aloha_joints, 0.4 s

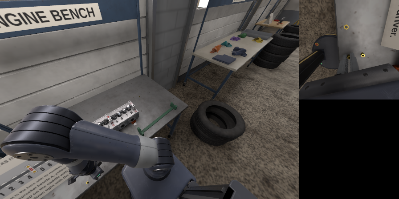R joints -54 49 109 -1 22 -52, 267 285 23, 0 -1 -100, 96 28 0, 9. Torso joints 574. Base. Head -40 48. Camera 1 105 778, 51 -43 -74, -65 -76 0
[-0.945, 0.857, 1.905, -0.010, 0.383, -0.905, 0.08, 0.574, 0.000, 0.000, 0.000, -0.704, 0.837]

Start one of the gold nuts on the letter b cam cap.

[-0.753, 0.702, 1.943, -0.005, 0.492, -1.090, 0.00, 0.574, 0.000, 0.000, 0.000, -0.701, 0.837]
